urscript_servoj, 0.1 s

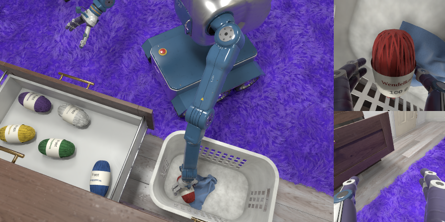R joints 137 17 122 -22 45 92, 627 -232 480, 86 20 -48, 14 -98 -16, 126, tips 0 -75 146, 12 74 147, -12 74 147. L joints 60 35 35 -144 16 109, 438 624 49, 15 24 -96, -98 16 -11, 98, tips 0 58 145, 12 -57 146, -12 -57 146. Torso joints 226. Camera 574 670 1512, -16 -32 -93, -90 44 0
servoj([2.3852, 0.3009, 2.1334, -0.3809, 0.7941, 1.6129]) # right
rq_move(0) # right
set_thumb([0.000, -0.075, 0.146]) # right
set_index([0.012, 0.074, 0.147]) # right
set_middle([-0.012, 0.074, 0.147]) # right
servoj([1.0406, 0.6106, 0.6163, -2.5064, 0.2871, 1.9007]) # left
rq_move(58) # left
set_thumb([0.000, 0.058, 0.145]) # left
set_index([0.012, -0.057, 0.146]) # left
set_middle([-0.012, -0.057, 0.146]) # left
set_torso([0.226])

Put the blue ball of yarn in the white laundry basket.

servoj([1.0841, 0.6405, 0.6696, -2.4103, 0.2971, 1.7749]) # left
rq_move(56) # left
set_index([0.012, -0.058, 0.146]) # left
